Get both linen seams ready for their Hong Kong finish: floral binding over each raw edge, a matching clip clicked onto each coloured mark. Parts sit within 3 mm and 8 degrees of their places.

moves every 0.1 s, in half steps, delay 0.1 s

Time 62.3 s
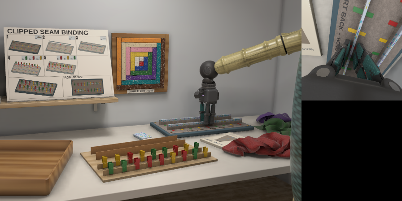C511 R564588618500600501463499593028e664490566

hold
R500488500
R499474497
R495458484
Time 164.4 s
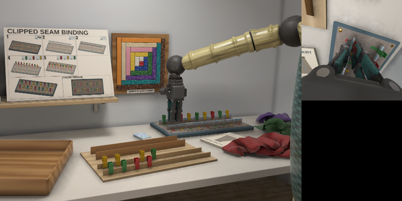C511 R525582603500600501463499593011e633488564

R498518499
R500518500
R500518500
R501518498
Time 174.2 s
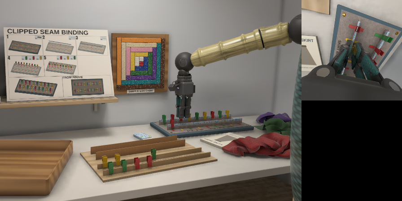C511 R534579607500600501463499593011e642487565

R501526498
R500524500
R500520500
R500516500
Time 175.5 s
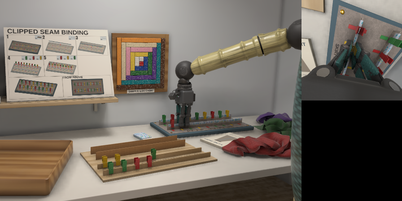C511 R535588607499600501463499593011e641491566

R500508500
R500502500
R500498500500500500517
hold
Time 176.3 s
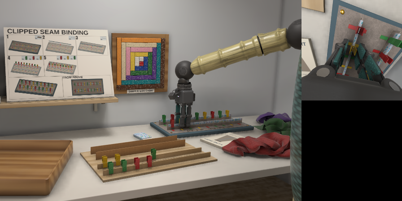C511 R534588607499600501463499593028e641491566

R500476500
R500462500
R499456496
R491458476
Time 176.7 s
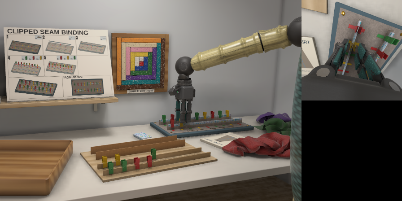C511 R534582607499600501463499593028e642489565

R484468454
R473480430
R467488411
R465496402498498499500
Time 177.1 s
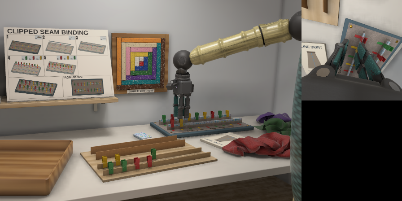C511 R530576595499600501463498593028e642483564

R465498402498496499500
R465500404500496500500
R465502402500496500500
R465502402498496499500
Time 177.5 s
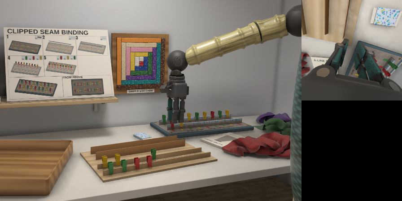C511 R523576574499600502460498592028e637479562

R465502402498496499500
R465502402498496499500
R465502402500496500500
R465502404500496500500
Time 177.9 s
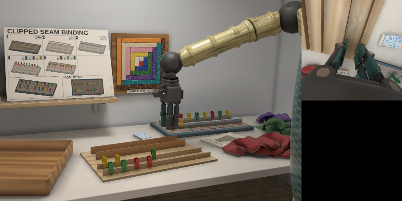C511 R515576553500600501458499591028e629476560

R465502404
R465504402498498499500
R467506404497496501500
R469512411
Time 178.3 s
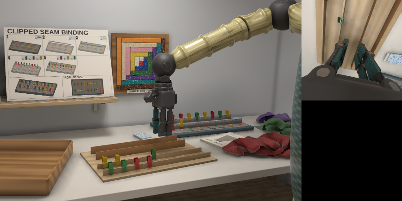C511 R508577532500600501456499590028e618474556

R474518426
R483524450500500500500
R491524476
R496516492
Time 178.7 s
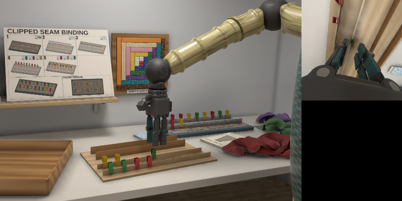C511 R503582518500600501455499589028e607475552

hold
hold
hold
R503508499
R503518499
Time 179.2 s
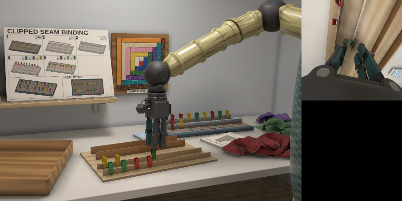C511 R503583518499600501455499589028e607475552

R501526498
R498532499
R500534500
R502530501
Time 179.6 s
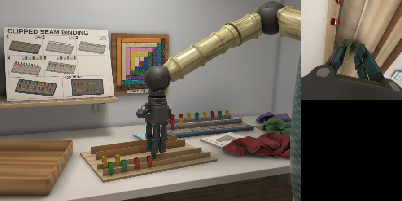C511 R503588517499600501455499589028e605478553

R500520500
R500512500
hold
R501502498
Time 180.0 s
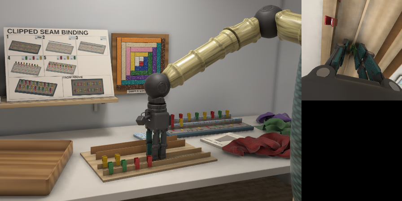C511 R503593518499600501455499589028e604481553

R501500498500500500472
hold
hold
hold
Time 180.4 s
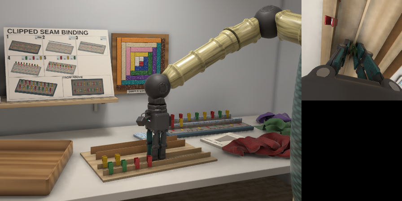C511 R503593518499600501455499589011e604481553

R500498500
R498490499
R498476499
R500460500
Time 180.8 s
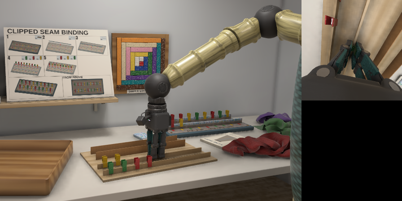C511 R503592518499600501455499589011e605480553

R503448503
R511440525
R521442549
R532456574
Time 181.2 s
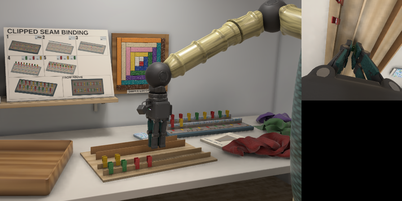C511 R504582520499600501455499589011e608475553

R541476590500502500500
R543490599
R544494601501504498500
R545498599501504498500
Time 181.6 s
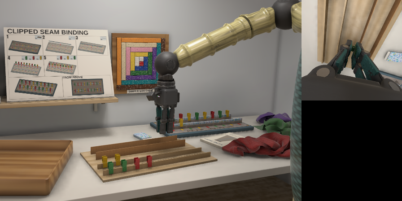C511 R512575538499600500456499590011e622473557

R545498599500504500500
R545498599
R545498599502504501500
R545498599503504499500
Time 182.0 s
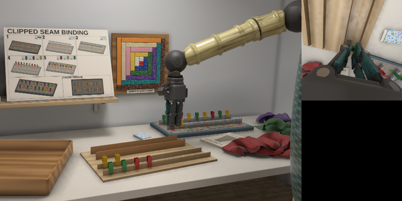C511 R522575560499600500458500591011e635475561

R545498599501504498500
R543498599
R544498601502504501500
R545498599
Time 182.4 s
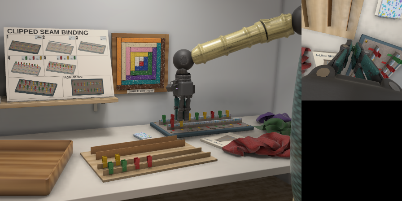C511 R531575581500600500461500592011e644478563

R545498598
R541504592502502501500
R536512582
R523518556
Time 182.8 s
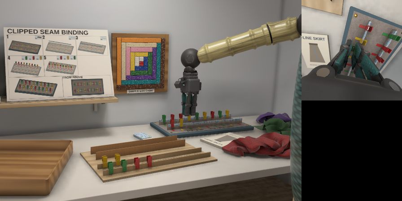C511 R541574603499600500462499593011e650482565

R511520529
R503514509
hold
hold
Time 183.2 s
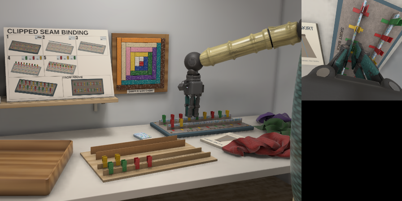C511 R545578611499600501463499593011e651485566

hold
hold
R501508498
R501518498499502497500
R501526498
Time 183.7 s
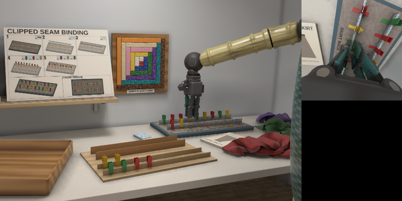C511 R545579611499600501463499593011e651486566

R498524499500500500500
R500520500
R501516498
R501518498
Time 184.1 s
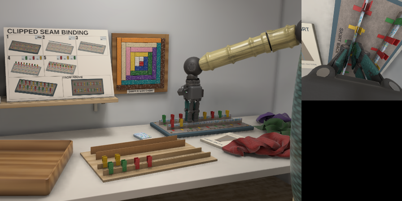C511 R545584611500600501463499593011e650489566

R500518500
R500518500
R500516500
R500518500
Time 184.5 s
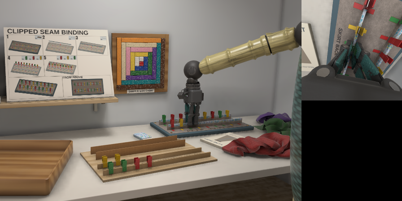C511 R545588611500600501463499593011e649490566

R500522500
R500522500
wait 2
R498514499
R498508499
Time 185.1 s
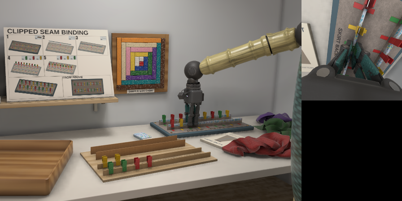C511 R545588611499600501463499593011e649490566

R500502500
R500498500500500500517
hold
hold
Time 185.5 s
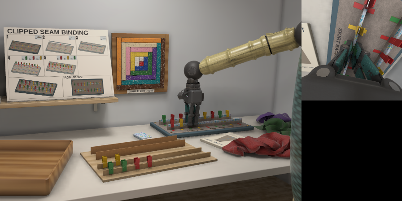C511 R545588611500600501463499593016e649490566

hold
R499496497
R499488497
R500476500
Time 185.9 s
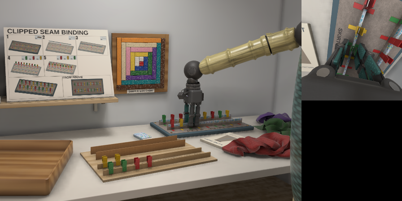C511 R545588611499600501463499593028e649490566

R500464500
R497456497
R486458478
R470464456
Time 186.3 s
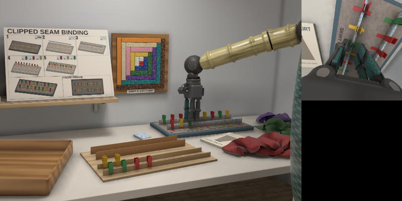C511 R544579610499600501463499593028e650485565

R451476426
R439488406501498498500
R431496397
R428500394500496500500
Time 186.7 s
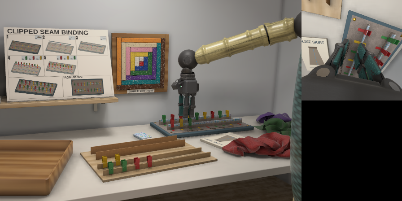C511 R533575594500600501463499593028e642480564

R429502392
R429504392497496501500
R429502392
R429502392500496500500
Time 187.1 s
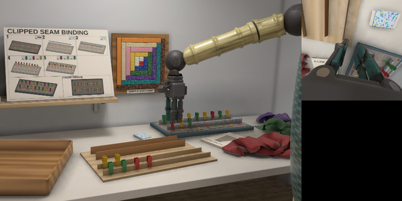C511 R518576570500600501460499592028e629478561

R429500392500496500500
R427502391
R428502394500498500500
R429502392500496500500
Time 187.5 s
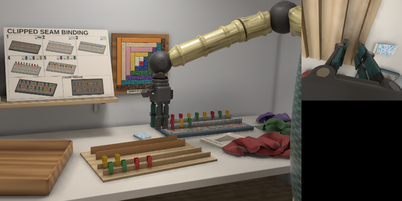C511 R504576550500600501459499591028e617476557

R429502392499496502500
R429502392
R429502392497498501500
R430504394500496500500
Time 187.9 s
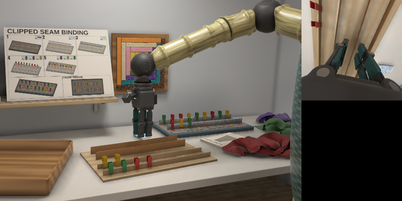C511 R489577526500600501457499590028e599476549

R439512406
R450518422
R468524451
R484526478
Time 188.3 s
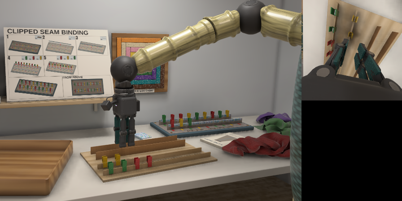C511 R475580504500600501455499589028e581479538

R496516494
R499506497
R499500497
R500500500
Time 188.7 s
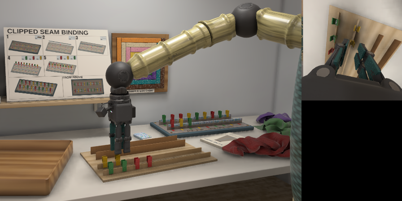C511 R473583503500600501455499589028e580481537

hold
hold
R502500501
hold
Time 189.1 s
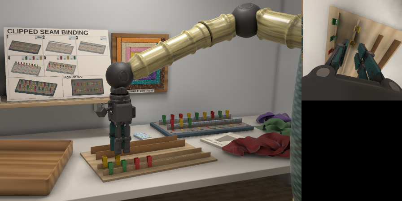C511 R474583503500600501455499589028e580481537

R502500501
hold
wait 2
R501508498498500499500
R501516498
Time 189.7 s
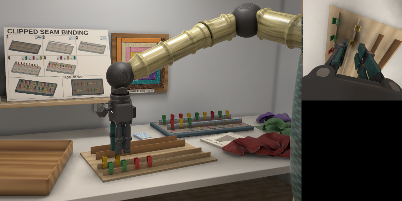C511 R474583503500600501455499589028e580481538

R501526498
R501532498
R501534498
R500530500499498502500
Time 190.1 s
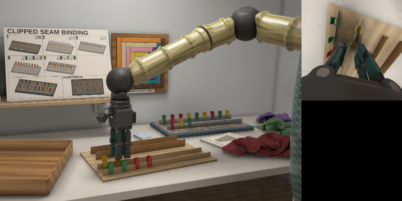C511 R474588503500600500455500589028e579484538

R500522500
R500512500500500500472
hold
R501500498
